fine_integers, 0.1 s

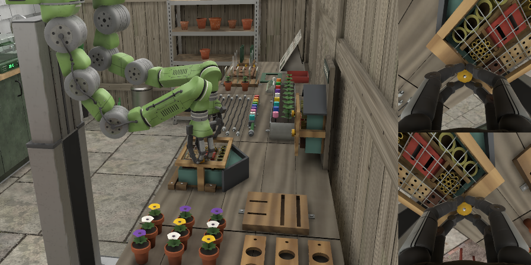R 495 -119 126, 0 0 -100, 74 -67 0, 0, tips 19 -8 146, 18 8 145, -18 6 147, -18 -7 146. L 491 120 127, 0 0 -100, -69 -72 0, 0, tips 19 9 145, 18 -7 146, -18 -8 145, -18 8 146. Base. Camera 788 -1544 771, -19 92 -35, 98 19 -3
49473,-11860,12562,-28734,-12690,38,25,1858,-819,14616,1842,806,14546,-1842,575,14653,-1842,-719,14610,49100,12047,12745,-29146,11643,53,35,1883,886,14518,1842,-748,14588,-1842,-783,14507,-1842,816,14561,0,0,0

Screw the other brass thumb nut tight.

49490,-11821,12664,-28738,-12684,24,0,1781,-313,14341,1892,385,14359,-1742,-410,14224,-1742,48,14281,49012,12037,12825,-29150,11606,-1,1771,1882,1725,14729,1842,-1770,14692,-1842,-1700,14717,-1842,1740,14709,-18,-21,-1
